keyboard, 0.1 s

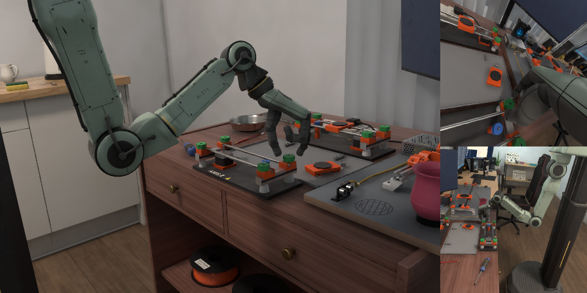R 152 315 956, -3 100 0, 100 3 -5, 20, tips 19 29 148, 20 84 150, 8 53 88, -13 49 79. Base. Camera 412, -2 30 96, 100 6 0

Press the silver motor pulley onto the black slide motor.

> d10 r4 w6 q5 x4 thumb 0 3 0 index 0 -3 0
